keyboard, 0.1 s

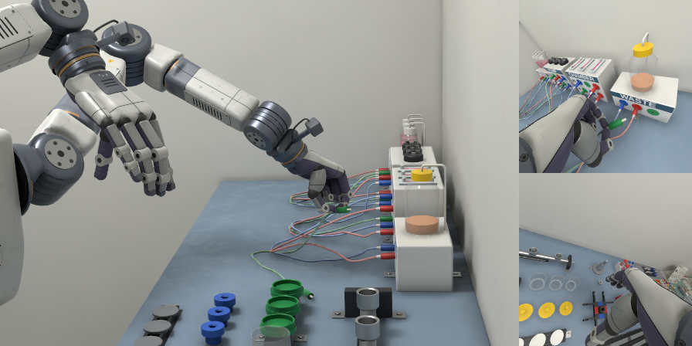R -174 269 1055, 0 100 0, 78 0 -62, 96, tips 15 -12 123, 21 106 124, 4 106 125, -13 107 122, -28 104 102. L 124 500 1587, 20 95 -26, -74 -3 -67, 0, tips 17 -37 106, 19 -52 108, 6 -44 66, -10 -42 59, -22 -41 53. Base. Camera 614, -1 25 97, 100 5 0

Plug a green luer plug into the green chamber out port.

L> a1 r12 w14 k1 q3
